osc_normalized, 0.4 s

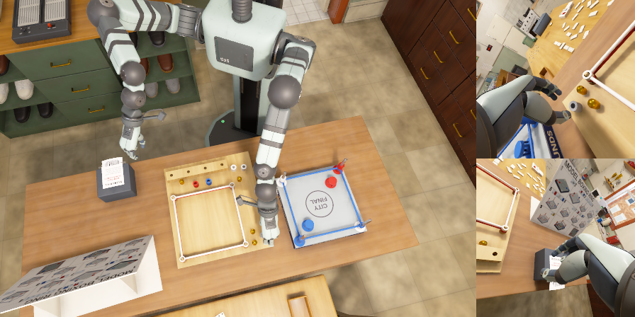R 563 -171 193, 0 1 -100, 100 0 0, 18, tips 13 18 104, 13 61 105, 5 36 62, -8 34 56. L 639 315 66, 0 0 -100, -84 -54 0, 33, tips 12 -16 105, 20 -62 106, 5 -62 105, -8 -34 56. Base. Camera 846 311 1137, -37 -16 -92, -37 93 -1

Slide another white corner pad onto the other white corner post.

[-0.002, 0.001, 0.001, 0.000, 0.000, 0.000, 0.54, 0.000, 0.000, 0.000, 0.000, 0.000, 0.000, 0.000, 0.000, 0.000, 0.000, 0.000, 0.000, 0.004, 0.007, -0.001, -0.003, -0.004, 0.004, 0.17, 0.000, 0.000, 0.000, 0.000, 0.000, 0.000, 0.000, 0.000, 0.000, 0.000, 0.000, 0.000, 0.000, 0.000, 0.000]
